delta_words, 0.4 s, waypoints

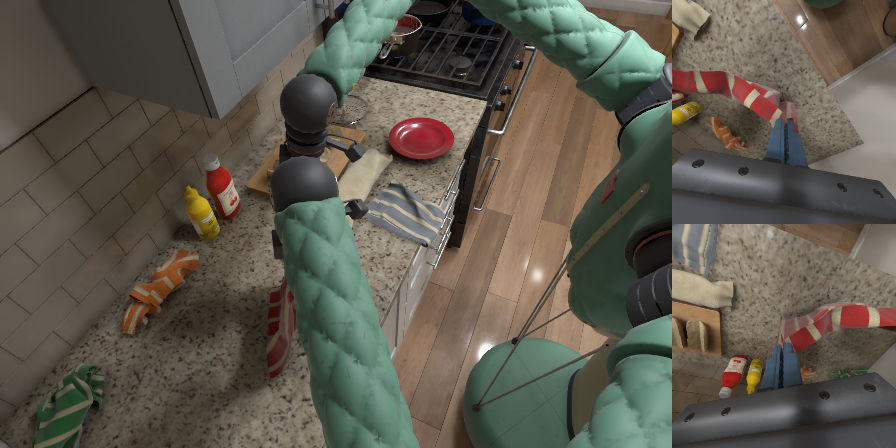R -113 595 574, -18 98 2, 4 2 -100, 2. L -103 594 397, -14 99 7, 19 9 -98, 2. Base. Camera 1366, -6 76 64, 100 8 0

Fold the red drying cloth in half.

R right 39 up 42 away 6 cw 13 tipleft 1 close 1 L right 1 up 42 away 9 tipnear 1 cw 13 tipleft 2 close 2 B500500500
